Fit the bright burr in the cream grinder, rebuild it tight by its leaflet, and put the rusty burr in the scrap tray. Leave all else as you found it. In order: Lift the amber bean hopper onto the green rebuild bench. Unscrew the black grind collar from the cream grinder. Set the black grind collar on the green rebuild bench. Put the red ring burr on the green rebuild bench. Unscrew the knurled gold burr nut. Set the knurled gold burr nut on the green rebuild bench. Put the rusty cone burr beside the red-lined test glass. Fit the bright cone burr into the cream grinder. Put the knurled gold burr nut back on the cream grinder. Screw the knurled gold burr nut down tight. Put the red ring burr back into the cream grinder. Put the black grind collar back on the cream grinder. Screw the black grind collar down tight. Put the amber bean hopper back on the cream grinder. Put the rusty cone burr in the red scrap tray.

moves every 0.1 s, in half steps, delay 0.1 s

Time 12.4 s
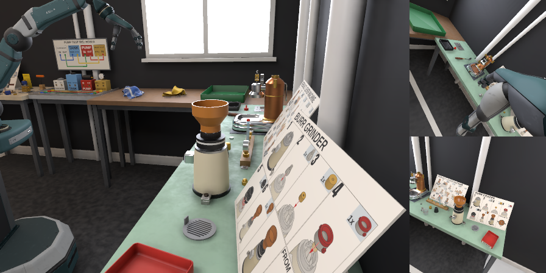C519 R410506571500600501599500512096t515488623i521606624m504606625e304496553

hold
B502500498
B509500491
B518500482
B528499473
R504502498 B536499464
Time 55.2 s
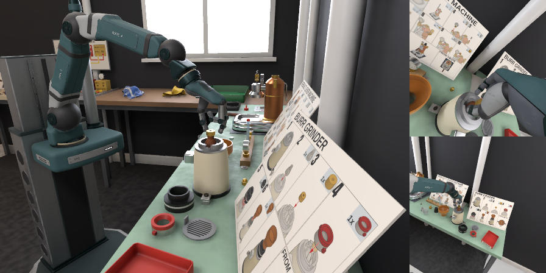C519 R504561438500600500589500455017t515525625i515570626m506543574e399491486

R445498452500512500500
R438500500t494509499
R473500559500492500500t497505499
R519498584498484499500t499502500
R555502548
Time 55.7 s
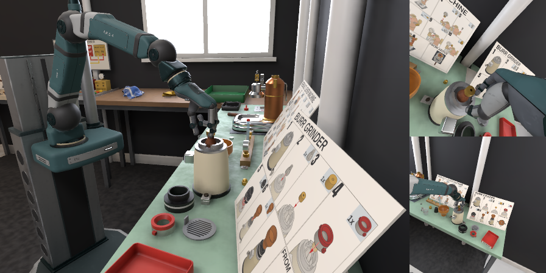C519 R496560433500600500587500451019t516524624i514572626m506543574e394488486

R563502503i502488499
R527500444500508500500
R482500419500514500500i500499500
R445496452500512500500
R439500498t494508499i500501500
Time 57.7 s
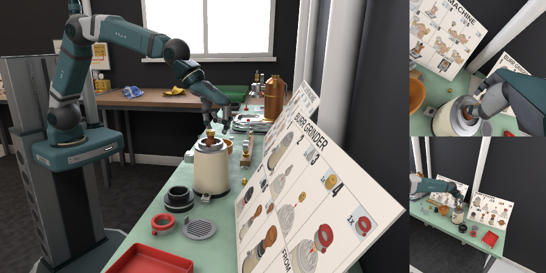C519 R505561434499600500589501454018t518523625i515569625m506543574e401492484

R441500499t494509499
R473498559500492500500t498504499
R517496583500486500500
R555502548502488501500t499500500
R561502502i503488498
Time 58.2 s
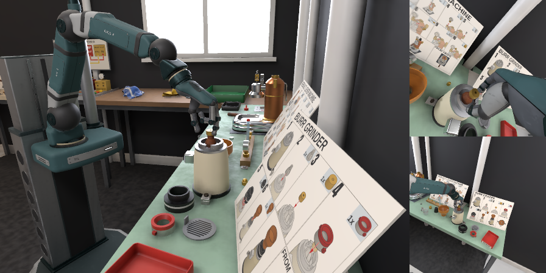C519 R498560436501600500588499453022t515525624i513580626m506543574e394488487

R527502444500506500500i501496499
R483502420500514500500i500499500
R445498452498512499500
R439500498t493509499
R473498559500492500500t498504499
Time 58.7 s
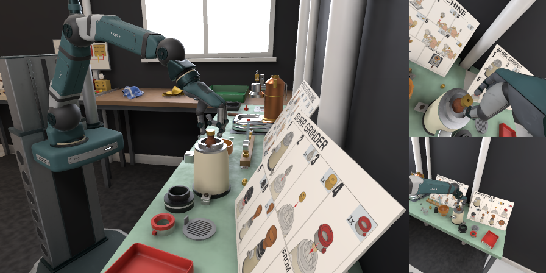C519 R500560428500600500586500450021t517521625i516569625m506543574e398491483

R517498583500486500500
R555502548502488501500
R563502503i502488499
R527500444500506500500
R482502419500514500500i500499499
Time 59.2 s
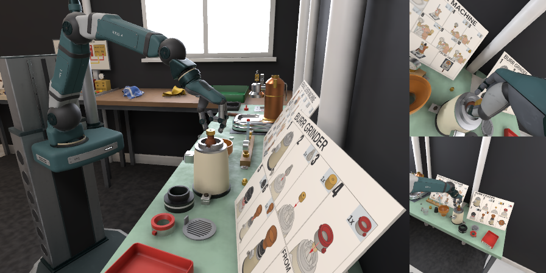C519 R504560438500600500589500455017t515525624i515570626m506543574e399491486

R445498452498512499500
R441500499t494508499i500501500
R473500559500492500500t497504500
R517498583500486500500t499501500
R555502548502488501500
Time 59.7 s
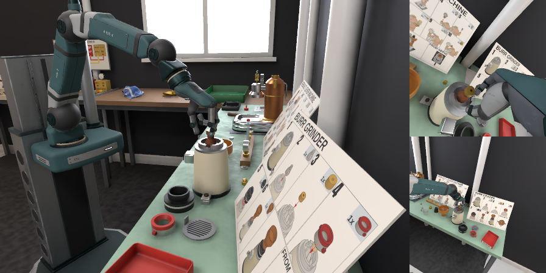C519 R496560433500600500587499451019t516524624i514572626m506543575e394488486

R563502503i502488499
R527500444500506500500
R487500415500514500500i500499500
R475498436498512499500
Rt494509499
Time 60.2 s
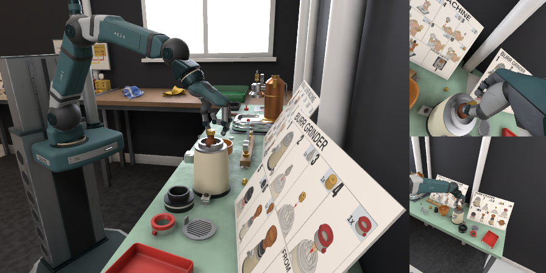C519 R503560431499600500587501451026t524516625i515569625m506543574e401492483

R502502494t497506499
Rt499502500
hold
hold
R470500516
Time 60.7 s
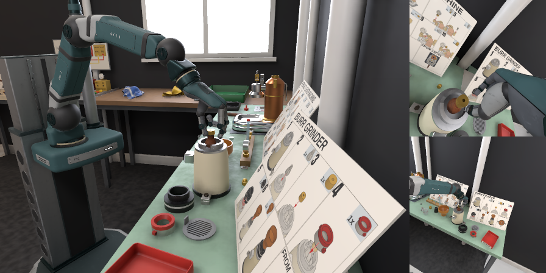C519 R502560426500600500586500449017t515525624i515569625m506543574e400492482

R446500534500500500500
R469498566500492500500
R518498581500486500500
R558502550502488501500
R563502506i502488499
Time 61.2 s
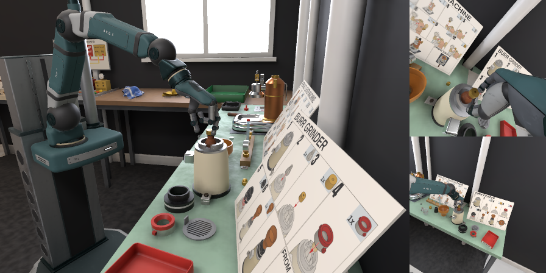C519 R498560436501600500588499453022t515525624i513579626m506543574e394488487

R527500444502506501500i501496500
R484502418500514500500i500499500
R445498452498512499500
R439500498t494508499
R474500557500494500500t497504499
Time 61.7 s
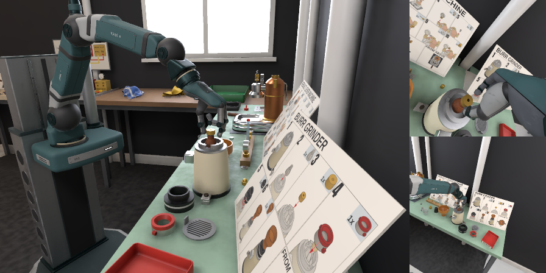C519 R500560428500600500586500450020t517521625i515569626m506543574e398491483

R519498584500484500500
R554502550
R559502501i502489499
R527500441500508500500t500499500i500497499
R487502417500514500500i500499500
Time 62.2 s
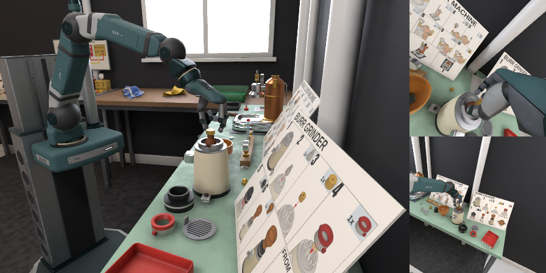C519 R504560438500600500589500455017t515525624i515570626m506543574e399491486

R462498449t497502500
R467500492t495510499i500501500
R486498532500496500500
R504494538500494500500t500501500
R509498523
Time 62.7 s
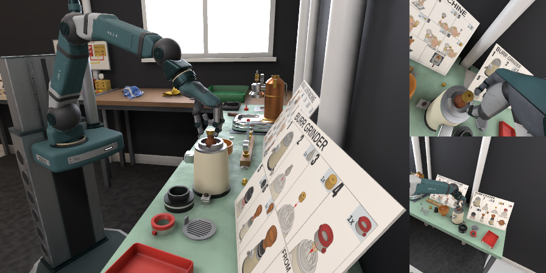C519 R499560431500600500587500451017t515525624i515569625m506543574e397490485

hold
R501498503
hold
hold
hold
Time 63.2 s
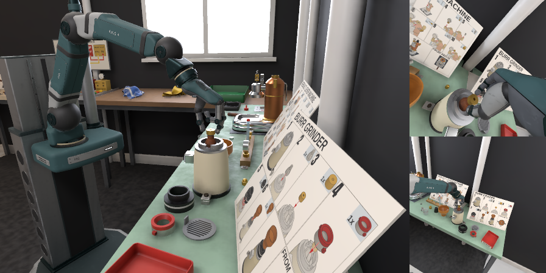C519 R500559434500600500588500452017t515524625i515569625m506543575e397490486

Rt500505500i500496500
hold
Rt500505500
Rt500505500i500496500
Rt500501500i500499500
Rt500505499i500495499m500500499
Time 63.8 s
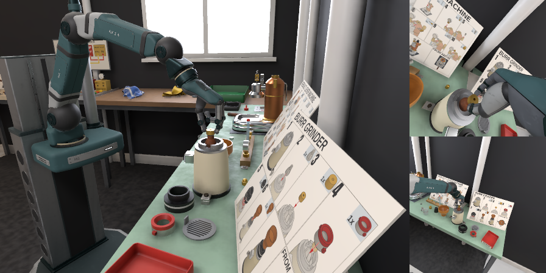C519 R500559434500600500588500452011t515529625i515566625m506543574e397490486

Rt501508497i501491497m500500497
Rt501510497i501490497
Rt501511497i501489497m500500497
R499496502i501490498m500500497
R499488502m500500497
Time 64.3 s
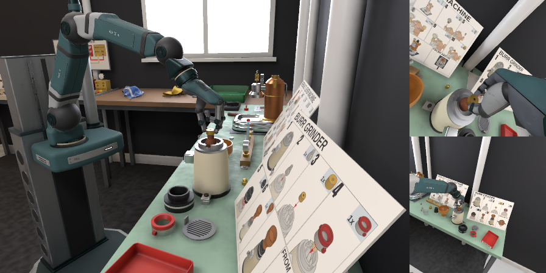C519 R500559434500600500588500452009t515530624i515565625m506543572e397490486

R498470503m500500497
R492456509500498500500
R470462535500496500500m500500497
R445478562500494500500
R430496578500492500500m500500497
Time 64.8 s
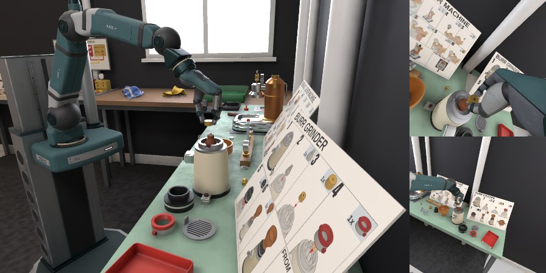C519 R498553437500600500588500453009t515530624i515565625m507544568e393488488

R428514577500492500500
R439544568502494501500m500501497
R452572555502494501500
R471594536
R485606519
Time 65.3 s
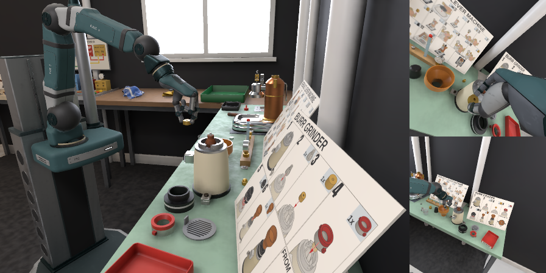C519 R482560454500600500591499459009t515530624i515565625m507544563e377482498

R495610508
R499612502
R500610500
R500604500
R499582502
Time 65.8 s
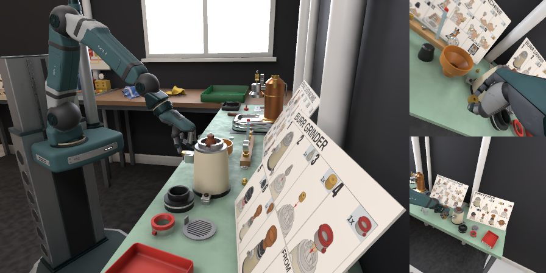C519 R480588457500600500591500459009t515530624i515565625m507545563e386484494

R499558502
R498538499
R498530499
R500516500
hold
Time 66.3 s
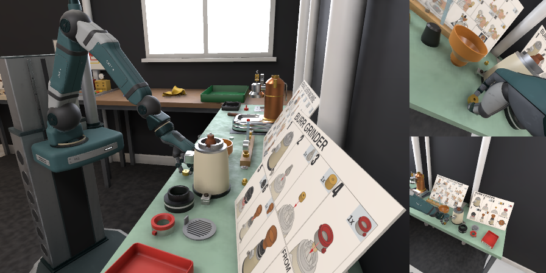C519 R480603457500600500591500459009t515530624i515565625m507545563e395488490

R500500500
hold
Rt500507498i501492498
Rt500502499i500497499
Rt500499500i500501500
Rt500497500i500503500
Rt500495500i500505500
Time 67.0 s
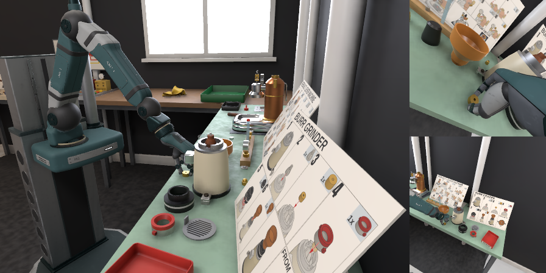C519 R480603457500600500591500459011t515529624i515565625m507545563e395488490

Rt500492500i500508500m500499505
Ri500505500m500498507
R500500500t501497500m500499509
R500496500
R500472500m500501504
